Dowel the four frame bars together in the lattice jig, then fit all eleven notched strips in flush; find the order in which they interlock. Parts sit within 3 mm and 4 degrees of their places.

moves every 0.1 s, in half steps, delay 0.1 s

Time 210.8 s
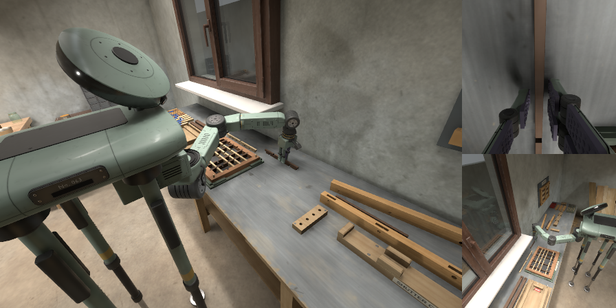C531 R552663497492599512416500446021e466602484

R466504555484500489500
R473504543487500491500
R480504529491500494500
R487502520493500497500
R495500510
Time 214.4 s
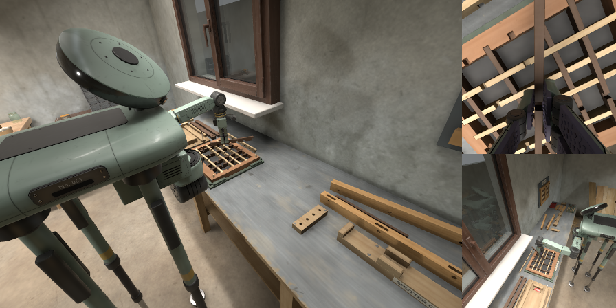C531 R467640525500600500520500402009e397593469

R384504530500448500500
R399528523500454500500
R419550518501464502500
R454556510501480502500
R488546503500494500500
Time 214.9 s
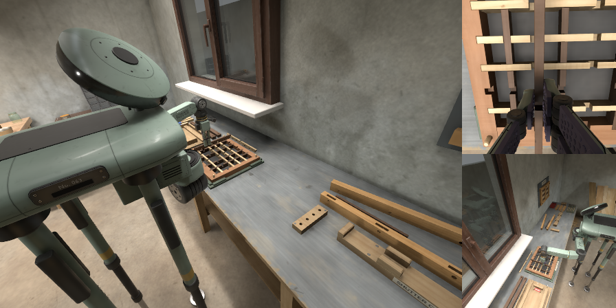C531 R443648530500600500555500416009e386597461

R500528500
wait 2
R500500500
hold
R500504500
R500506500
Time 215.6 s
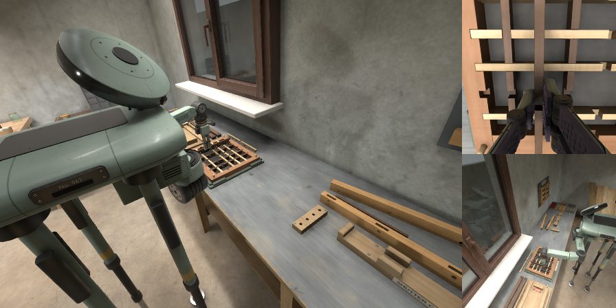C531 R443652531500600500555500416009e385598461

R500510500501500502500
R500512500
R500512500
R500510500
R500512500
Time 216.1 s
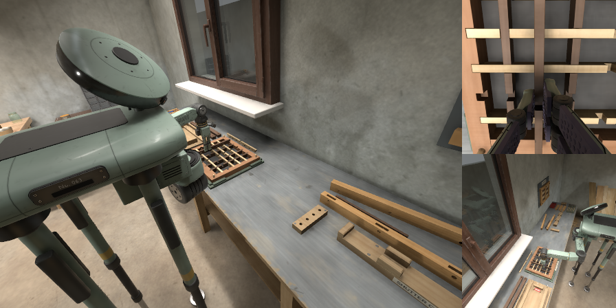C531 R443655531499600501555501416009e385600461

R500512500
R500510500
R498506504
R498504504
R497504499
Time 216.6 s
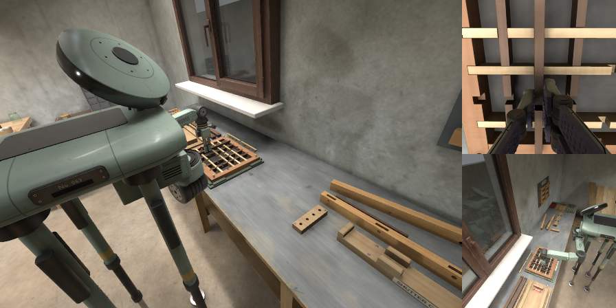C531 R443657531499600500555501416009e385600462

R500504496
R501504494
R502504496
R503504501
R501504502
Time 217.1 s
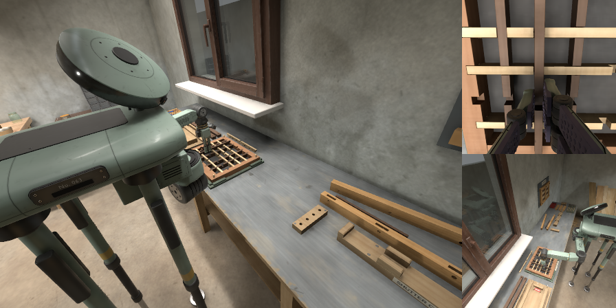C531 R443657530499600501555501416009e385600461

R498506501
R498510501
R500514500
R500518500
R500518500
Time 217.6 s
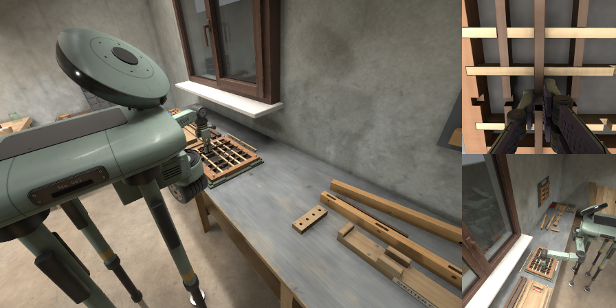C531 R443659531500600501555501417009e385601461

R500516500
R500516500
R500518500
R500522500
R500524500
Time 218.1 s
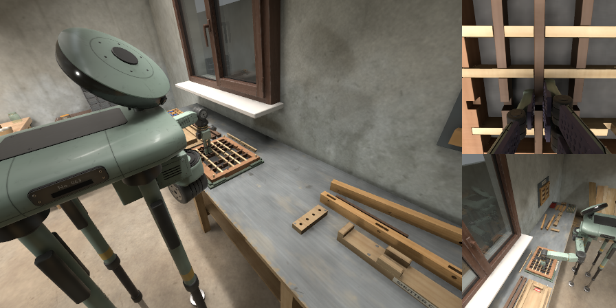C531 R443660531499600501555501417009e385602462

hold
hold
R500514500500500500510
R500504500500500500509
R501494502
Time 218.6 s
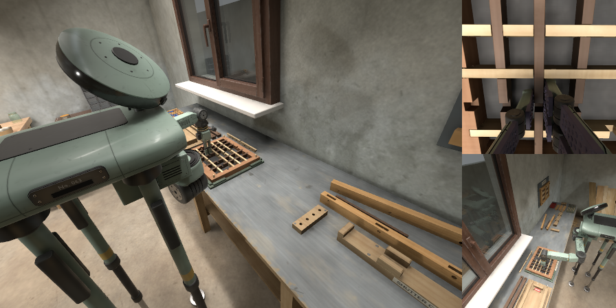C531 R443661531499600501555501417017e384602461

hold
hold
hold
hold
hold
R500472500
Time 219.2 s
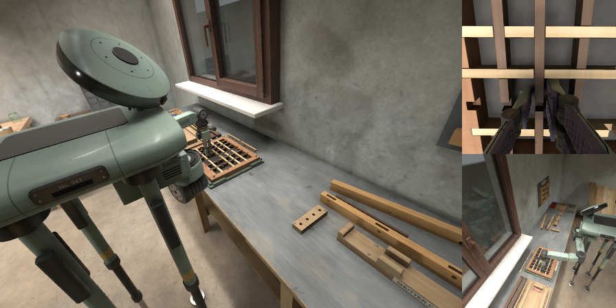C531 R443660531499600501555501417018e385602461

R503444501500502500505
R514422508504514502500
R530418517507530503500
R545442526510548505500
R559478534513562506500
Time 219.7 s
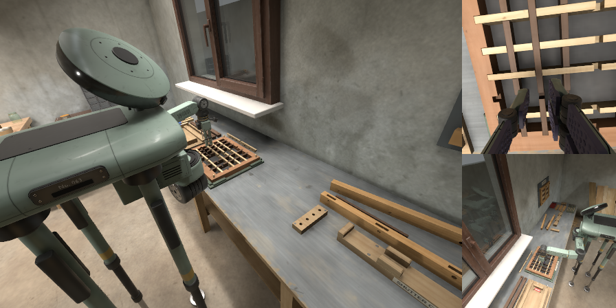C531 R449643534498600506537506407023e390594464

R565498540515568505500
R565500540517568501500
R561498537518566498500
R563498536517566497500
R567498538516568495500
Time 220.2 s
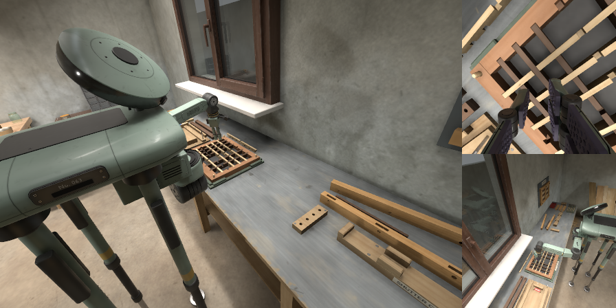C531 R466642544506598520474521406023e398597471

R564498538515566493500
R564498538515568490500
R566502537515566490500
R566524537511558491500
R559546534506546491500
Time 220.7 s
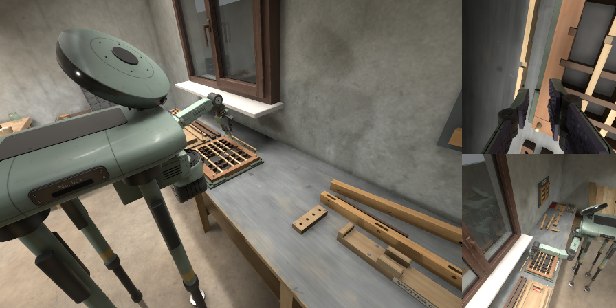C531 R484644555526594522428534439023e407605477

R542554526506526494500
R524546516
R509526506
R501510502500500500500
hold
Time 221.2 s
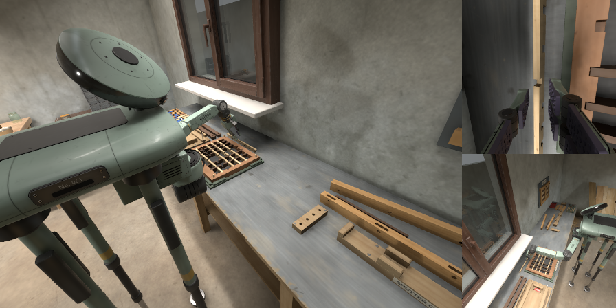C531 R490653558531593521423537449023e411611480

hold
R507518503
R513538509
R515546509
R514542508
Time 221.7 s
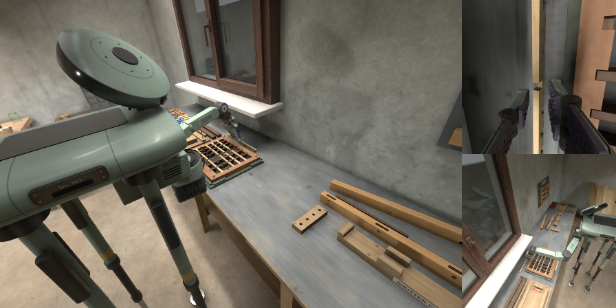C531 R492659560531593520422537449023e413614481

R510530508
R506520506
R504512502
hold
hold
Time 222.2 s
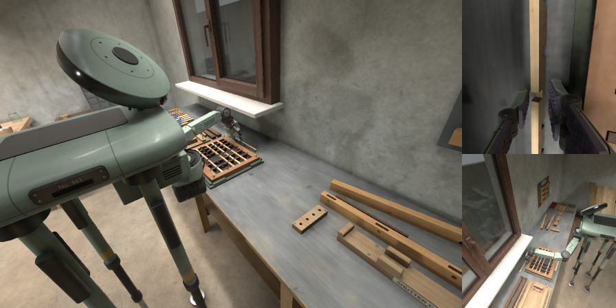C531 R494664561531593520423537449023e415617481

R500498500500500500477
hold
hold
hold
hold
hold
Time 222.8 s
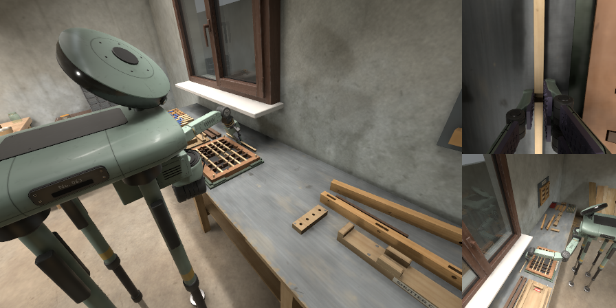C531 R494664561531593520423537449009e415616481

hold
hold
hold
hold
R492478495
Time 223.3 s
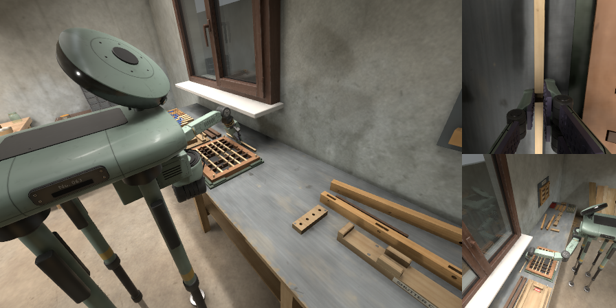C531 R494664561531593521423537449009e415616481

R484452489
R474422481
R464406473
R452414454496500505500
R441438436493500511500
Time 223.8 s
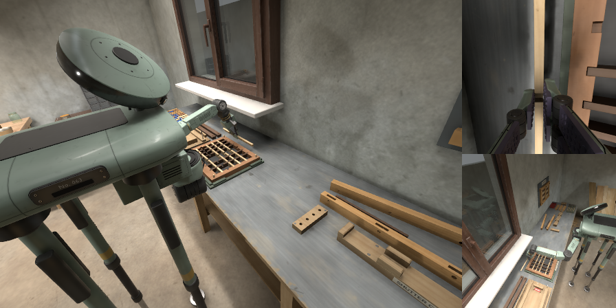C531 R487647556531593521423537449009e407607477

R433466419489500516500
R429488410486500518500e448480466
R429500405484500520500
R428502404483500522500
R428500404483500522500
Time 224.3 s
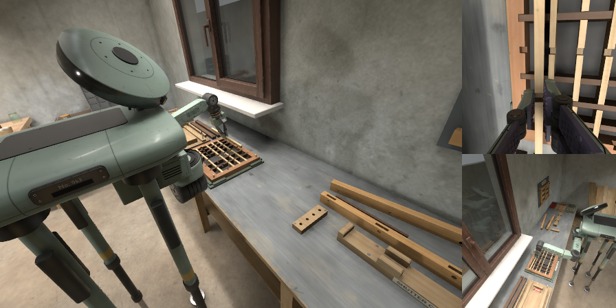C531 R469641533516598512418520446009e392600467

R430504407484500520500
R441528421487500517500
R455550439488500515500
R475558464
R490548488
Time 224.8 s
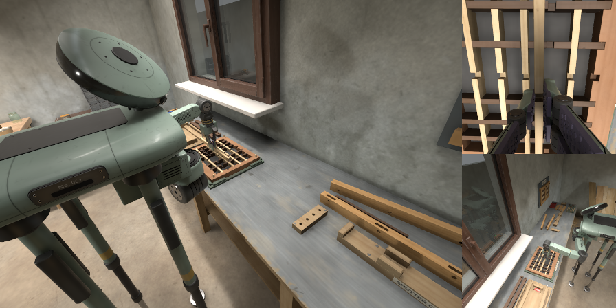C531 R454647512500600501417501444009e382600458

R499528498
hold
R500500500
hold
hold
R500502500
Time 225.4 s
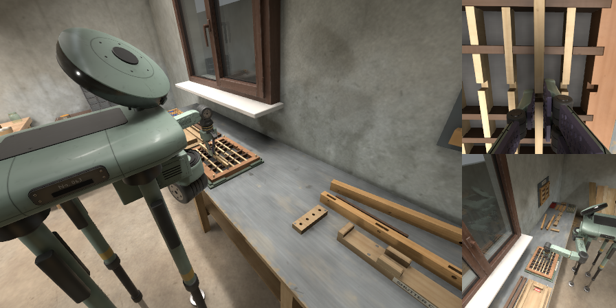C531 R453653512500600500417500444009e381602458

R500506500
R498510501
R498510501
R499510498
R499512498
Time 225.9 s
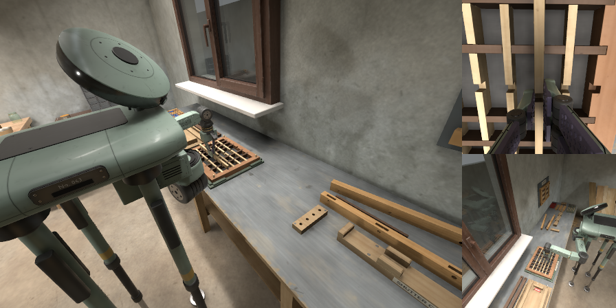C531 R453655512500600500417500445009e381603458

R499514498498500501500
R500514500
R503510501
R504504502
hold
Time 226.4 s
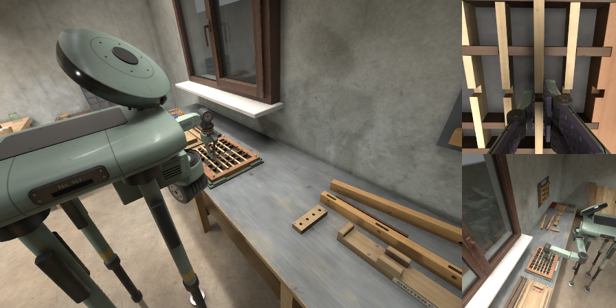C531 R453657512500600499417499445009e381604458

R499502503
R497502502
R494502499
R496502498
R499502498
R502504499
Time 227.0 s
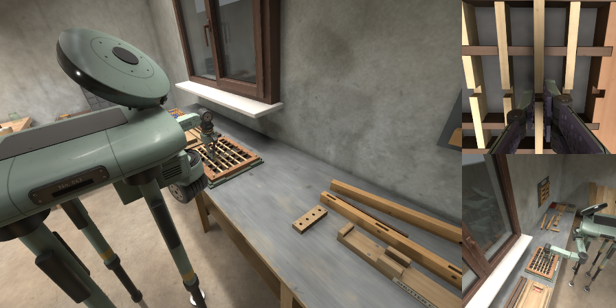C531 R453657512500600500417500445009e381604458

R500506500
R501510502
R500514500
R500516500
R500514500
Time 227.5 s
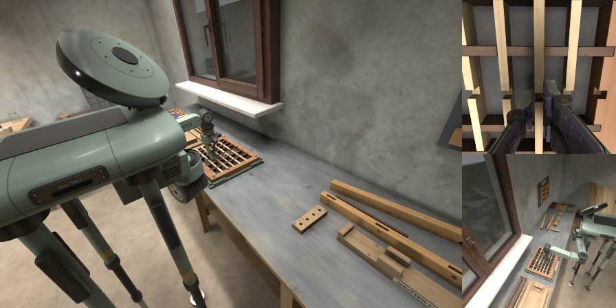C531 R453659512500600500416499445009e381605458

R500514500
R500516500
R500520500
R500524500
R500526500
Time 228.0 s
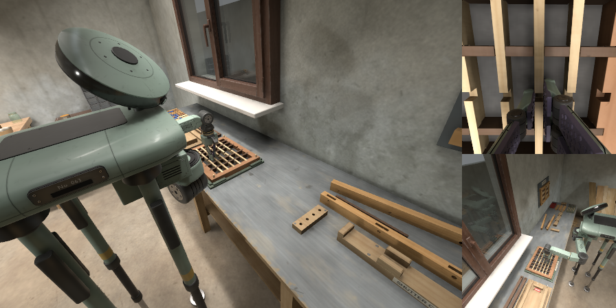C531 R453660512500600500416500445009e381606458

hold
R501502502500500500500
R500502500
hold
hold
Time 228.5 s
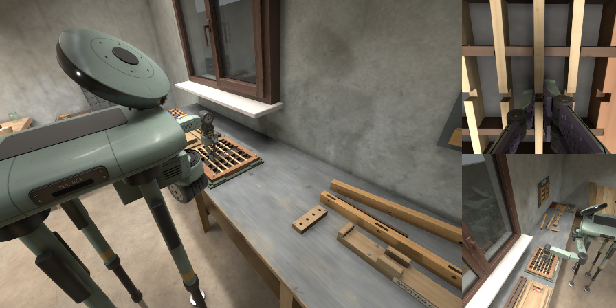C531 R453660512500600500416500445009e381606458

hold
hold
R500502500500500500510
R500504500500500500509
hold
hold
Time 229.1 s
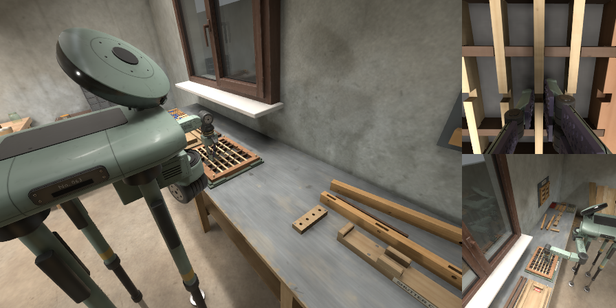C531 R453661512500600500416500445018e381606458

R498500501
hold
hold
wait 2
R500472500
R502442496500500500503
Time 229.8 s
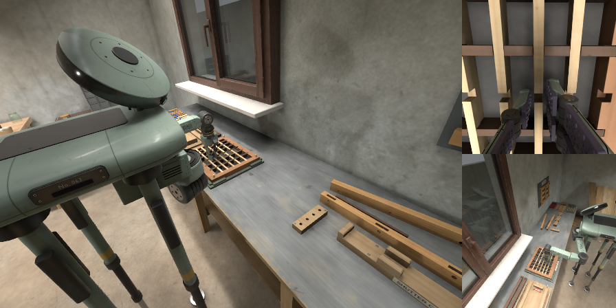C531 R453660512500600500416500445018e381605458

R520422483500494500500
R543420466500488500500
R570448446500480500500
R590480429500474500500
R599500421498472501500
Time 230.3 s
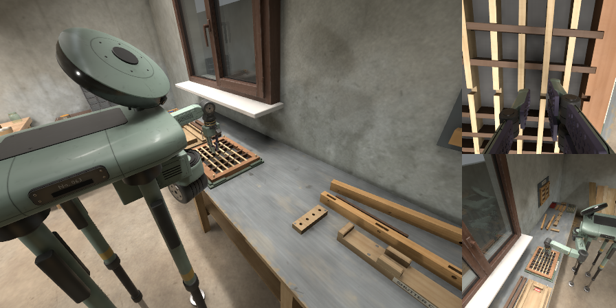C531 R464643503500600501423500436021e387594461

R598502419499472498500
R598502419499470498500
R600502418499470498500
R601502420499472498500
R598500422499472498500e585484541
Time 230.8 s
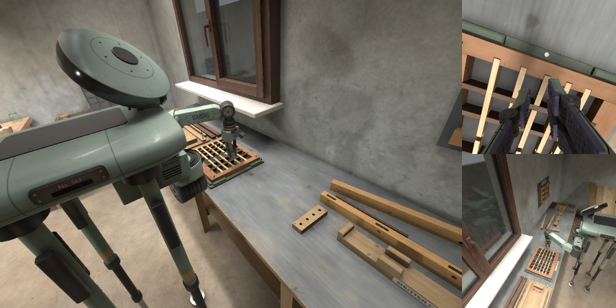C531 R491643481499600501443500418021e404586470

R598500422499472498500e594498545
R598502422499472498500e603498539
R599502421499472498500e612508539
R598500422499472498500e619502527
R599500421499470498500e622498518
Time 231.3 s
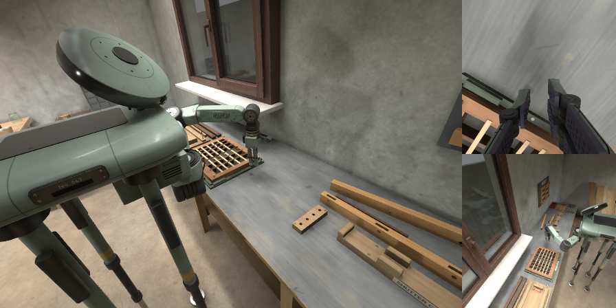C531 R517643460499600500466500406021e433585481

R596500423499470498500e622508511
R598502422499472498500e625502500
R599502421499472498500e625498488
R596500423501472497500e623512482
R598500422501470497500e622514473
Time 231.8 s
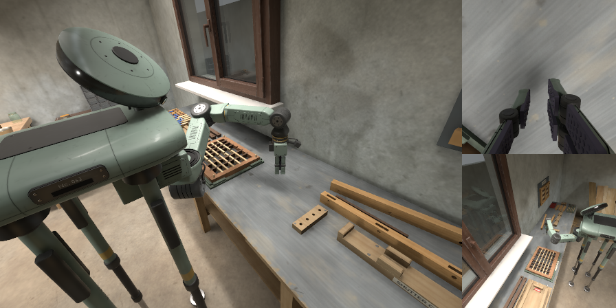C531 R544644439499600500492500400021e467586480

R599500421499470498500
R598500422500472500500
R598500422501472497500
R599500424501472497500
R597500425501472497500
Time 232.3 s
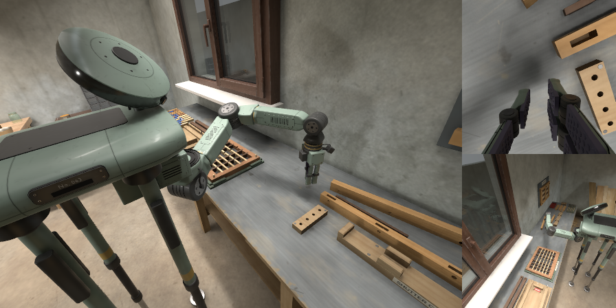C531 R570644417499600500519500402021e498585465

R597500425501472497500
R599500424501472497500
R598502427501472497500
R595504429501472497500
R590510432501474497500
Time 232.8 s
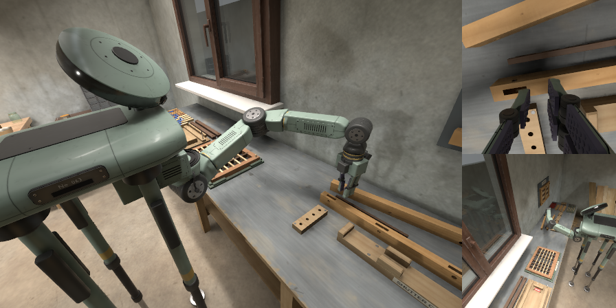C531 R596644396499600500544501410021e521588439

R566520451501480497500
R536530475501490497500
R517520494
R507508500499498498500
hold
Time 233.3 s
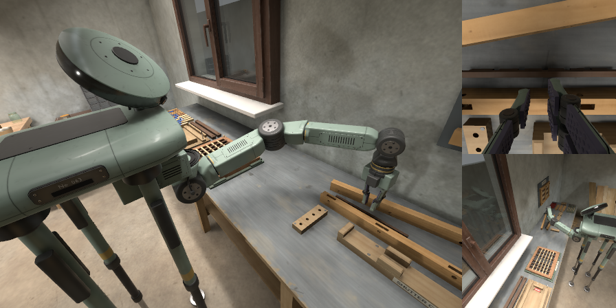C531 R609649387499600501555501416021e528592427

hold
hold
hold
R501502502500484500500
R501504502500466500500
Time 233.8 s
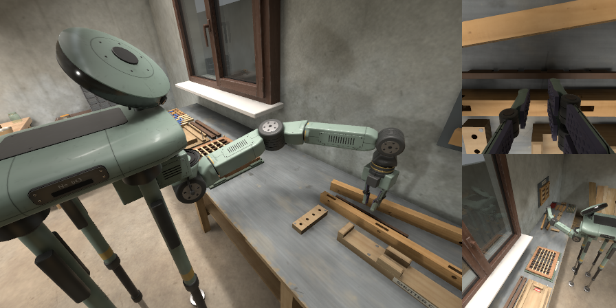C531 R609649387500600500559500419021e528592427

R502506503500450500500
R502508503500436500500
R504508502500430500500
R504508502500428500500
R504506502500428500500
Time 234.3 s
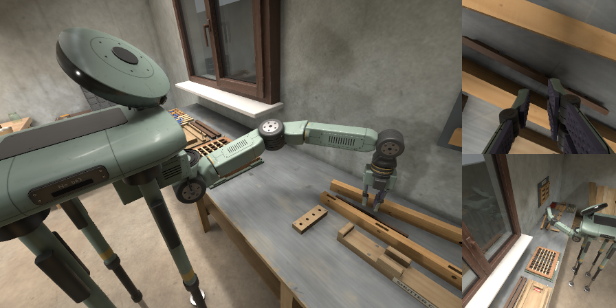C531 R609651388500600500593500464021e528592427

R502506503502428499500
R502508503502428499500
R504508502499430498500
R504508502499430498500
R502506503500434500500
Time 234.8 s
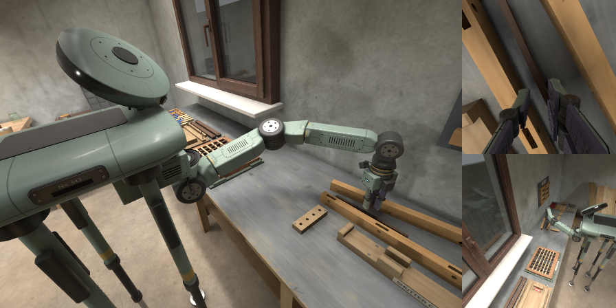C531 R610653389500600500596500529021e528591427

R501506502500448500500
R501504502500464500500
R501502502500482500500
hold
hold
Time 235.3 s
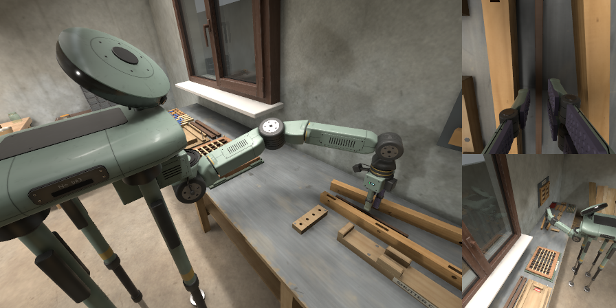C531 R610654389500600500583500556021e528590426

R500516500500500500500
R500530500500498500500
R500536500
R500532500
R500524500
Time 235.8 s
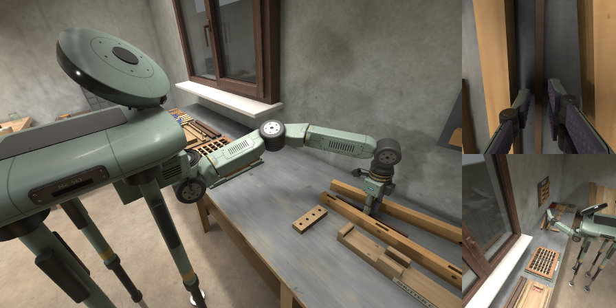C531 R611660389500600500583500556021e529593427

R500516500
R500508500
hold
hold
R500498500500500500479
hold
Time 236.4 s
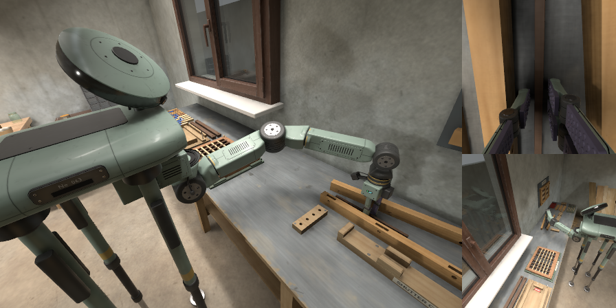C531 R610662389500600500583500556021e529594427

hold
hold
hold
hold
hold
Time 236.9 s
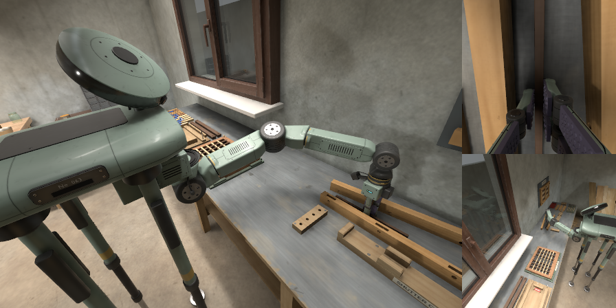C531 R610662389500600500583500556009e529594427

hold
hold
hold
R500474500
R500444500
R497408502
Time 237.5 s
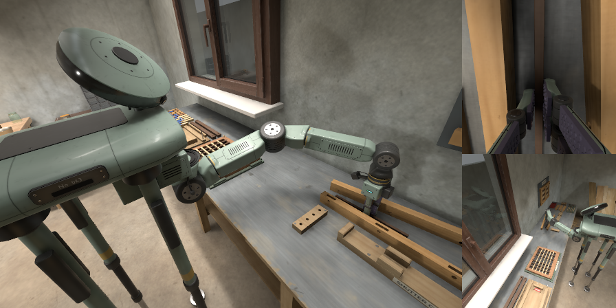C531 R611659389500600500583499556009e528592427

R489394509500504500500
R462418533500512500500
R433452559498522501500
R412480579499528503500e434484610
R409494581499528503500e430502610
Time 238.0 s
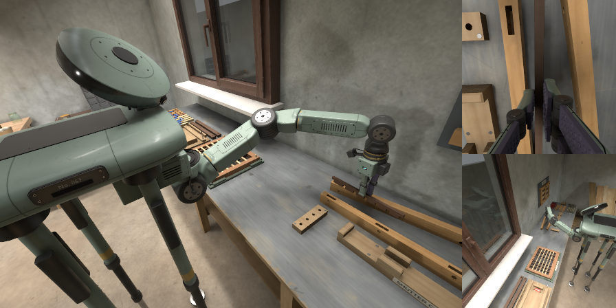C531 R600639398501600500588499547009e517581441

R407502585499528503500e424518609
R406502583499528503500e422522598
R407502582501530502500e415514586
R407500582501530502500
R407500582499528503500
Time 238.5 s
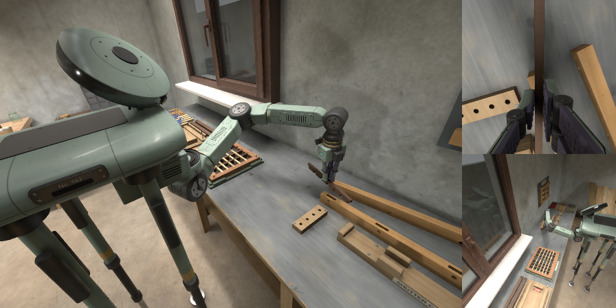C531 R575638420501600500598499521009e494583467

R406502583499528503500
R407502582499530503500
R406502583499530503500
R407502582499528503500e391522540
R407502582501530502500e391528533
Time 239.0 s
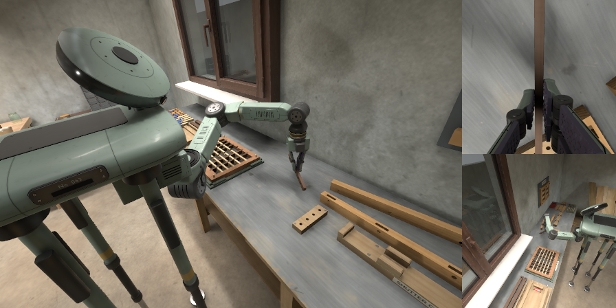C531 R550638442501600500600499495009e465586480

R407502582500530500500e387512519
R407500585500528500500
R407500582499528503500
R406502583499530503500
R407500582501530502500
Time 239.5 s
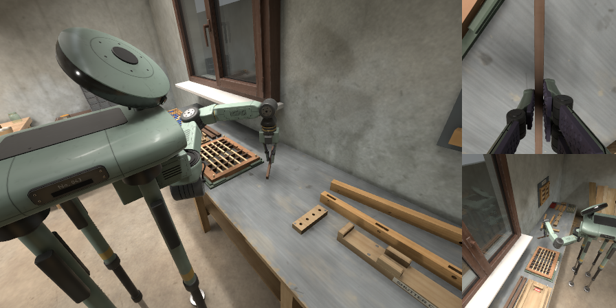C531 R525639464500600500595500468009e435592483

R409500581501528502500e399512483
R409500581501528502500e403498473
R407500582500528500500e411506471
R407500582500528500500e419506468
R407502582501530502500e427500466
